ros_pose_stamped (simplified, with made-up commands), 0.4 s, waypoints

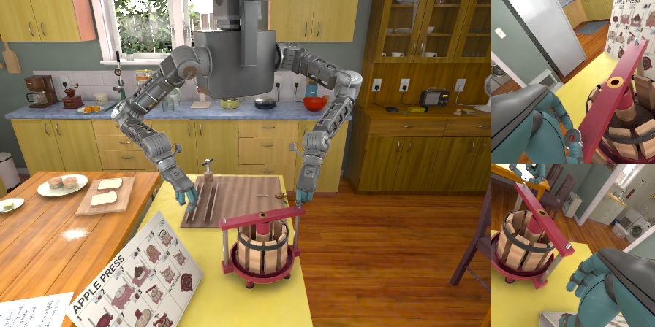R 392 -398 1121, 1 1 -100, 94 34 1, 35, tips 15 22 124, 24 72 126, 6 72 125, -10 40 66. L 557 -48 1112, -6 -6 -100, -71 70 0, 11, tips 17 -28 107, 18 -64 108, 6 -44 64, -10 -42 57. Base. Camera 1245 -629 1692, -79 43 -44, 47 88 0
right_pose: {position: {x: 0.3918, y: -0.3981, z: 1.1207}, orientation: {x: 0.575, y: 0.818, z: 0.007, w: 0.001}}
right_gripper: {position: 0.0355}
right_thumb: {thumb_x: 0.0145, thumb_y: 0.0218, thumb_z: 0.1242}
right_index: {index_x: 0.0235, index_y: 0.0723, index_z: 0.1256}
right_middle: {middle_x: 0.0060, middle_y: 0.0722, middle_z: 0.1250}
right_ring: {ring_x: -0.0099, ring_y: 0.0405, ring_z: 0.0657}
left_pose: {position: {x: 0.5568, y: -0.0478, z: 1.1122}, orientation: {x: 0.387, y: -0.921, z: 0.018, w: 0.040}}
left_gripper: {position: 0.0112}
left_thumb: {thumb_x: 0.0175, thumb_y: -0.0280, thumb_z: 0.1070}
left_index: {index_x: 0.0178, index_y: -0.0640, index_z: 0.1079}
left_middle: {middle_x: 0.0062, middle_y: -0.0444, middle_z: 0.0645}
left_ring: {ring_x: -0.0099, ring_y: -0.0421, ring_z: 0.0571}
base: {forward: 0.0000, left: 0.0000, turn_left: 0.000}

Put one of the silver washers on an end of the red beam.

right_pose: {position: {x: 0.3919, y: -0.3978, z: 1.1207}, orientation: {x: 0.575, y: 0.818, z: 0.007, w: 0.000}}
right_gripper: {position: 0.0359}
right_thumb: {thumb_x: 0.0146, thumb_y: 0.0215, thumb_z: 0.1244}
right_index: {index_x: 0.0235, index_y: 0.0726, index_z: 0.1258}
right_middle: {middle_x: 0.0060, middle_y: 0.0724, middle_z: 0.1251}
right_ring: {ring_x: -0.0099, ring_y: 0.0405, ring_z: 0.0658}
left_pose: {position: {x: 0.5567, y: -0.0491, z: 1.1042}, orientation: {x: 0.387, y: -0.920, z: 0.027, w: 0.053}}
left_gripper: {position: 0.0000}
left_thumb: {thumb_x: 0.0172, thumb_y: -0.0305, thumb_z: 0.1054}
left_index: {index_x: 0.0187, index_y: -0.0599, index_z: 0.1064}
left_middle: {middle_x: 0.0062, middle_y: -0.0445, middle_z: 0.0645}
left_ring: {ring_x: -0.0098, ring_y: -0.0413, ring_z: 0.0578}
base: {forward: 0.0000, left: 0.0001, turn_left: 0.000}
